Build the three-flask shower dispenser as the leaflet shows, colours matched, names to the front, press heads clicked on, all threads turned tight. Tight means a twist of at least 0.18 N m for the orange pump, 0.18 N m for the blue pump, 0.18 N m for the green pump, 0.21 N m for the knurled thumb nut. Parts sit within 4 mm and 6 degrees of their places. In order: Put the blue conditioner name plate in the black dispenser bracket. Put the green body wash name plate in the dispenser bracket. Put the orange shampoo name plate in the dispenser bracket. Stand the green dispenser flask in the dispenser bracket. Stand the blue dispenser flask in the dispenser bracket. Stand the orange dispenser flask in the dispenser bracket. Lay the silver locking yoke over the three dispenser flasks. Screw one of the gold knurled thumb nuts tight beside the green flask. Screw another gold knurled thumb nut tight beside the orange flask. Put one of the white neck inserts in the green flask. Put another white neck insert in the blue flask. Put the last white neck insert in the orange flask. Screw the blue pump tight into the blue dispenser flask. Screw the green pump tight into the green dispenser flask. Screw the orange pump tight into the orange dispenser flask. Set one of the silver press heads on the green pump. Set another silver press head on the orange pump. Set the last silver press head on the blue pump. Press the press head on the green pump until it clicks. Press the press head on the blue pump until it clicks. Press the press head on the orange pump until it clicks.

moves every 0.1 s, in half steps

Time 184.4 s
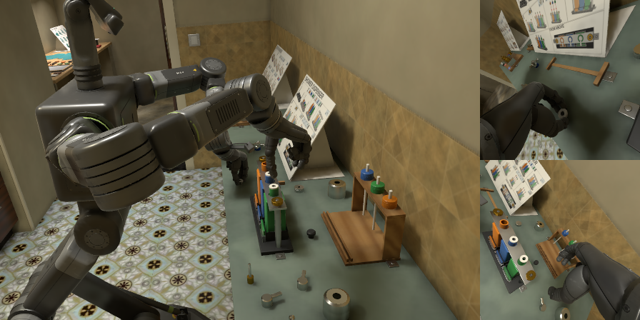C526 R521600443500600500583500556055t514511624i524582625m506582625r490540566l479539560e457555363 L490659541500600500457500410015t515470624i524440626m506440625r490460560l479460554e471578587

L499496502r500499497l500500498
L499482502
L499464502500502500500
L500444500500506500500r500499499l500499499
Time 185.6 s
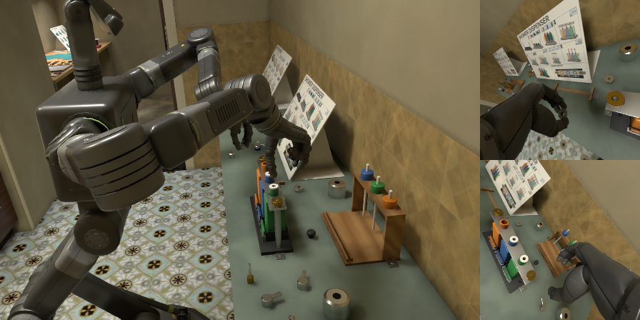C526 R521600443500600500583500556055t514511624i524582625m506582625r490540566l479539560e458555363 L496621531500600500435500424015t516470624i524440626m506440625r490458556l478458551e467551585

L536458421500520500500e528474443
L539466421500520500500e529482439
L539470421498520499500e526488439
L536474421498520499500e524490439
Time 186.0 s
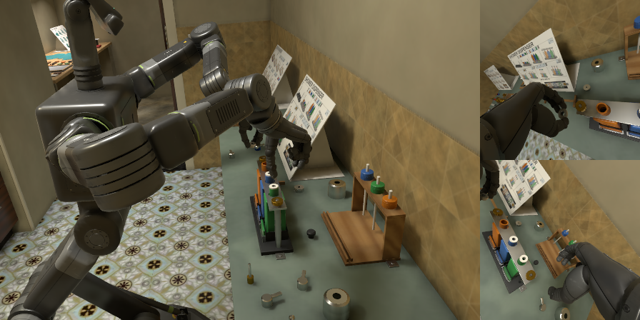C526 R521600443500600500583500556055t514511624i524582625m506582625r490540566l479539560e458555363 L504613513499600500424500435015t516470624i524440626m506440625r490458556l478458551e473547572

L534480427498518499500e521494442
L528490440498512499500
L521500452498508499500
L511508473
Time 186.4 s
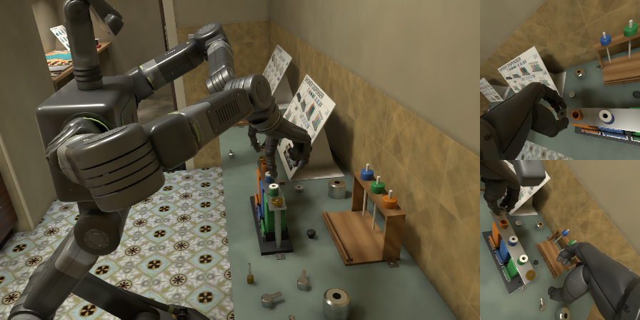C526 R521600443500600500583500556055t514511624i524582625m506582625r490540566l479539560e458555363 L510611500499600500418500442015t516470624i524440626m506440625r490458556l478458551e477547561

L504512488
hold
L499502502
hold
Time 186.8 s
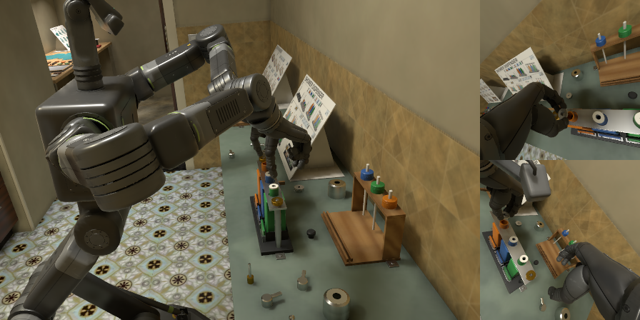C526 R521600443500600500583500556055t514511624i524582625m506582625r490540566l479539560e458555364 L511613497500600500418500443015t516470624i524440626m506440625r490458556l478458551e478548559

hold
Lt500486496m500505498r500499500
hold
hold
hold
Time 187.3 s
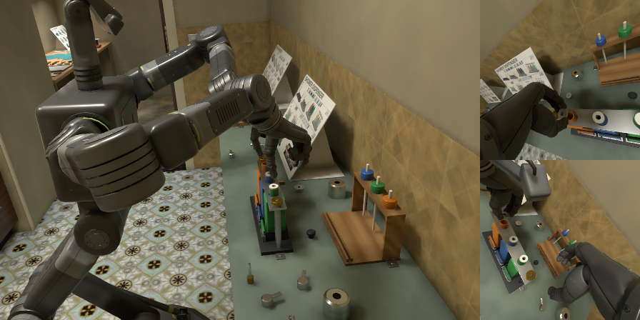C526 R521600443500600500583500556055t514511624i524582625m506582625r490540566l479539560e458555363 L512613497500600500418500443015t514470624i524440626m506439625r490457556l478458551e478548559

hold
L499510504500502500500
L498522506
L499526504
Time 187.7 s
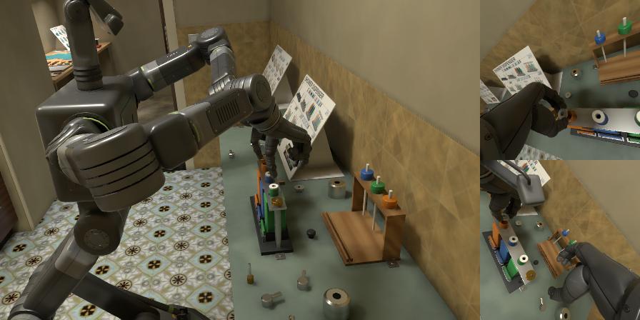C526 R521600443500600500583500556055t514511624i524582625m506582625r490540566l479539560e458555363 L512617498500600500417500444015t514470624i524440626m506439625r490457556l478458551e478549559

L499524502
L499518502
L497512503t503487496
hold
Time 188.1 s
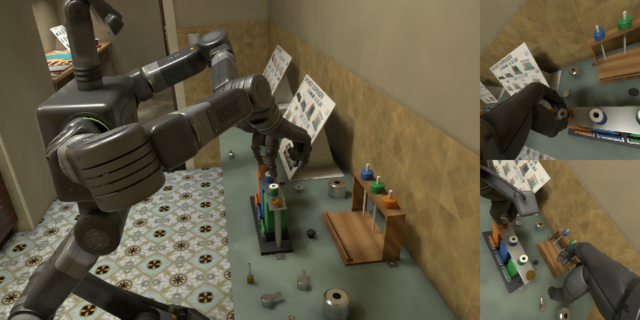C526 R521600443500600500583500556055t514511624i524582625m506582625r490540566l479539560e458555363 L512621498500600500417500444015t515470624i524440626m506439625r490457556l478458551e479552559

hold
hold
hold
L499500502t501490497i499506498m499505498
L499502502t500497499i500502499m500502499
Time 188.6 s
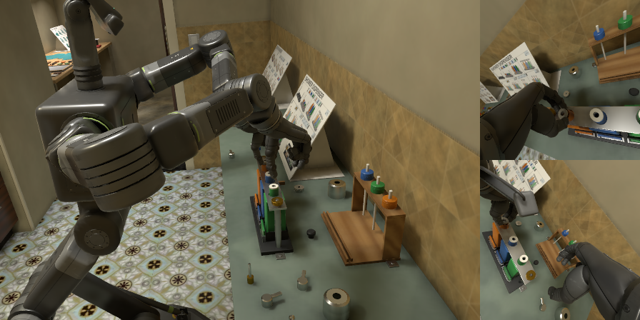C526 R521600443500600500583500556055t514511624i524582625m506582625r490540566l479539560e458555363 L512621498500600500417500444015t516470624i524440626m506439625r490457556l478458551e479552559

Lt500501500i500499500m500499500
Lt500501500i500498500m501498500
Lt500501500i500498500m500498500
Lt500502500i500498500m500497500
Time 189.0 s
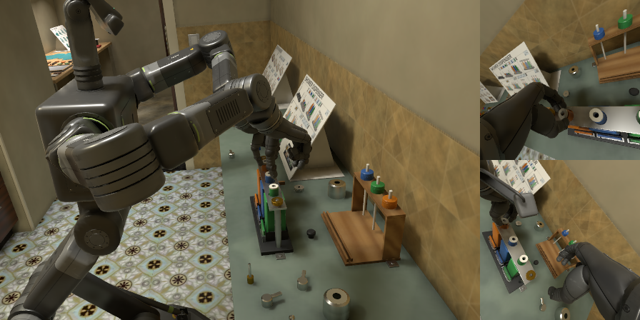C526 R521600443500600500583500556055t514511624i524582625m506582625r490540566l479539560e458555363 L512621498500600500417500444019t516472624i524438626m507438625r490457556l478458551e479552559

Lt500506500i500493500m500493500r500501501l500501501
Lt500506500i499492500m500493500r500500503l501503503
Lt500503501i499494500r500502506l500501504
Lr500501503l500501503
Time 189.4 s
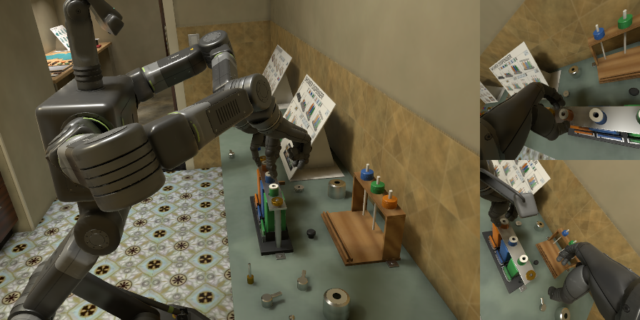C526 R521600443500600500583500556055t514511624i524582625m506582625r490540566l479539560e458555363 L512621498500600500417500444032t515477624i524430626m506430625r490458559l478461553e479552559

Rt501504500i500497500m500497500 L497494500t500501500i500498500m500497500r500503504l500500506
Rt501503501i500499501m500499500 L497478503t500507500i500493500m500493500r500501505
R500498503t501508500i500496500m500497499r500500499l500501499 L496462507500504500500m500493500e488474508
R514500511t500503500i500497500m500497500r499500500l500501500 L490458528500516500500t500505500r500500502
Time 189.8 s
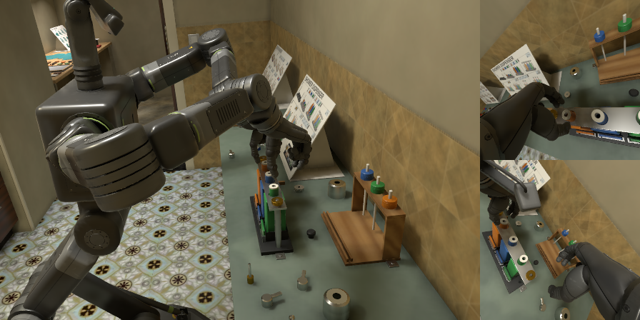C526 R521600443500600500583500556050t515515624i524580626m506580625r490540566l479539560e458555364 L512617498500600500417500445043t515482625i524424626m506424625r490460565l478461559e478550560

R531504522500504500500t500504500m500497500l500500499 L484464549500532500500r500500501l501500501
R548508536500512500500t499500500m500499500r500500501l500500501 L481482562500546500500
R563510543500518500500t500503500i500498500m500499500r501500500l500499500 L481500564500554500500
R578512550500522500500t500499500i500499500e559482566 L481512564500558500500
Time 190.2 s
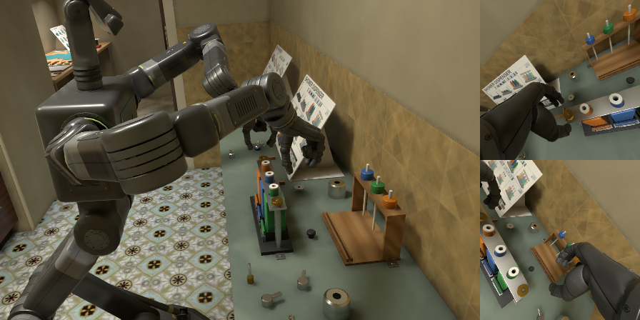C526 R531602449500600500587500550044t515518624i524577625m506577625r490540566l479539560e467553372 L508613510500600500404500473046t515483624i524423626m506423625r490460566l479461560e470549580

R588512554500524500500e564482580 L481516562500558500500
R589514555498526499500 L479520560500558500500
R589514555500526497500l500501500 L479520560499558502500e417538592
R591516556500526497500r499500500 L479520560499558502500e413538581
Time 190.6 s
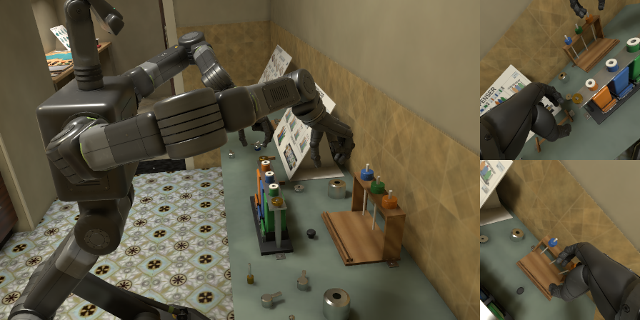C526 R551606461499600500594501533044t515517624i524576625m506577625r491540566l478539559e480550390 L505618523499600500401499516046t515483624i524423626m506423625r490460566l479461560e454557601

R589514555500528497500 L480520559500558500500e414534567
R586516552500526497500 L480522559500558500500
R579518546501524498500 L480520559498558499500
R565520537501518498500 L480518559500558497500
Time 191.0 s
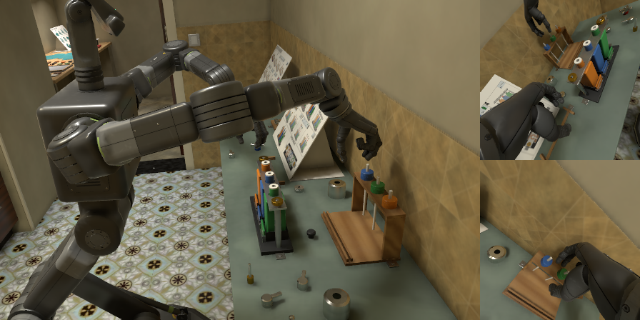C526 R570610473499600500599501515044t515517624i524576625m506577625r490540566l478539559e490555412 L501622536499600499417500556046t515483624i524423626m506423625r490460566l479461560e436565614

R547524525498512499500 L482520557501558498500
R527522511 L480520556503560500500
R513518503501504498500 L480520556500560500500
R504510498501502498500 L481520554500560500500
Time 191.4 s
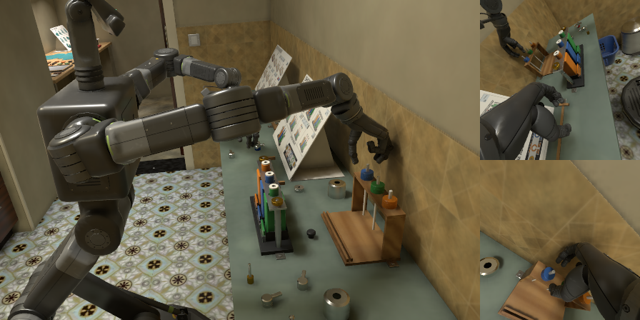C526 R577615477499600500600501509044t515517624i524576625m506577625r490540566l478539559e493560423 L497627549500600500448500586046t515483624i524423626m506423625r490460566l479461560e426571618

L481520554501560498500
L482520557501560498500e503506500
L482520557500558500500e510500498
L482520557500558500500
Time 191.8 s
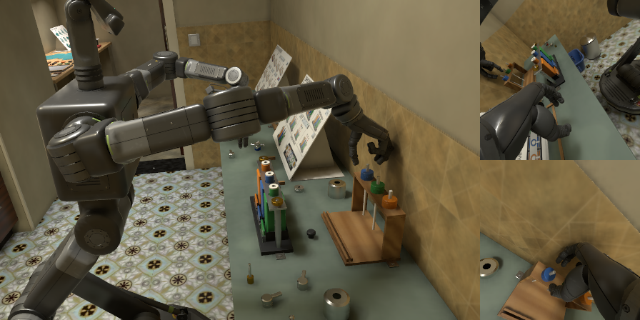C526 R578615477500600500600500509044t515517624i524576625m506577625r490540566l478539559e493560423 L494631560500600500484500599046t515483624i524423626m506423625r490460566l479461560e425573619

L480522556503560500500
L480520556503560500500
L482520557500560500500
L482520557500558500500
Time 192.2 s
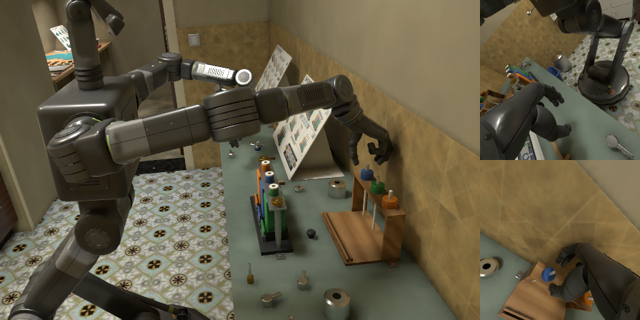C526 R578615477500600500600500509044t515517624i524576625m506577625r490540566l478539559e493560423 L490637575500600499533501594046t515483624i524423626m506423625r490460566l479461560e429575618

L482520557503558500500
L481522554503556500500e522500492
R497498497 L482524550502550501500e519500492
L486528545501540498500e518504494
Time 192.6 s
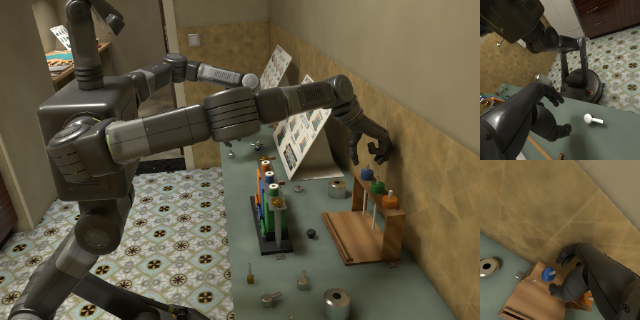C526 R578615477500600500600500509044t515517624i524576625m506577625r490540566l478539559e493560423 L486642587500600499568501574046t515483624i524423626m506423625r490460566l479461560e433576616

L486532540501528498500
L490528525502516501500
L496520512
L499510502
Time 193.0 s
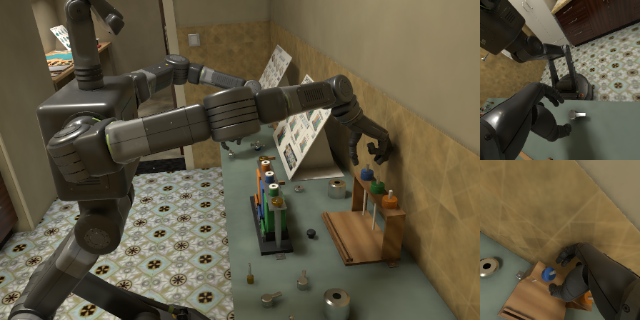C526 R578615477500600500600500509044t515517624i524576625m506577625r490540566l478539559e493560423 L484649593499600500577501563046t515483624i524423626m506423625r490460566l479461560e435577616

L498502499501500498500
hold
hold
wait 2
R498498496 L498496496
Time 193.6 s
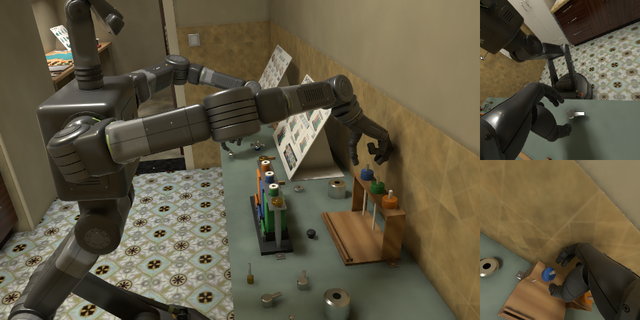C526 R578615477500600500600500509044t515517624i524576625m506577625r490540566l478539559e493560423 L484649594500600500577500563046t515483624i524423626m506423625r490460566l479461560e435577616

L498496493
hold
hold
L498496499
hold
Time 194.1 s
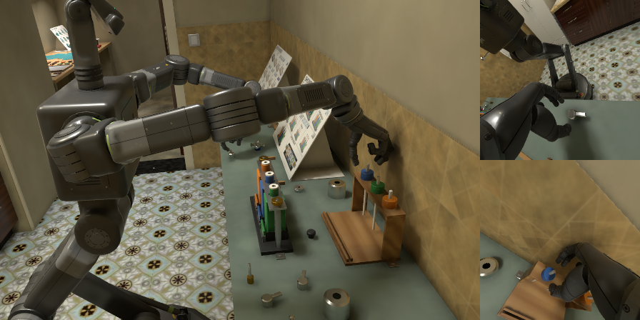C526 R578615477500600500600500509044t515517624i524576625m506577625r490540566l478539559e493560422 L484649593500600500577500563046t515483624i524423626m506423625r490460566l479461560e435577616

R498504499t500503500i500499500m500499500
R500514503t500508500i500496500m500497500r500500498l501500499
R502526504t500501500i500499500m500499500r501500500l501500500
R502532504t500498500r500500501
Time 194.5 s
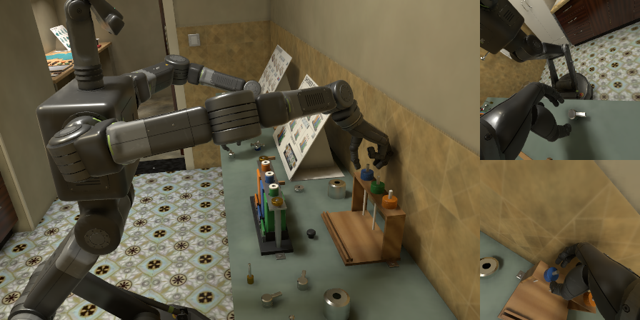C526 R578620477500600500600500509038t515521624i524574625m506575625r490540565l479539559e493562424 L484649593500600500577500564046t515483624i524423626m506423625r490460566l479461560e435577616

R500532500i500502500r500500501
R498528499
R497518497
Rm500501500
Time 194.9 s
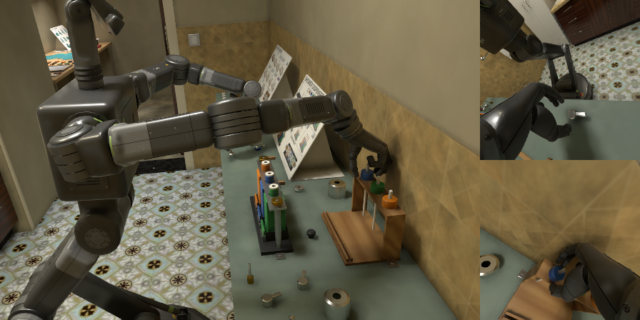C526 R578625478500600500600500509043t515518624i524576625m506575625r490540566l479539559e494565424 L484649593500600500577500563046t515483624i524423626m506423625r490460566l479461560e435577616

hold
R498498499
hold
Rt500506500i500495500m500495500
Rt500511500i500489500m500489500
Rt500512500i500488500m500488500
